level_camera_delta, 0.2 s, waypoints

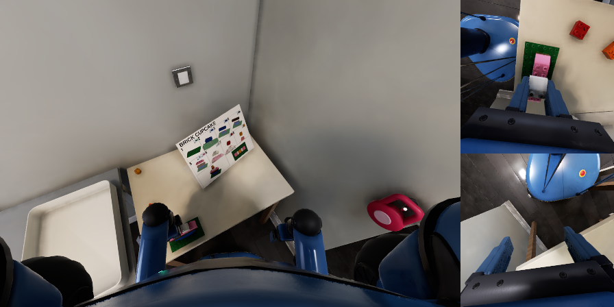R 213 735 126, 0 100 0, -100 0 -6, 94. L -227 773 157, 0 100 0, -46 0 89, 31. Base. Camera 904, 0 82 58, 100 0 0

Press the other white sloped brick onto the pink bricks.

R500500500 L498506503500500500471 B500500500
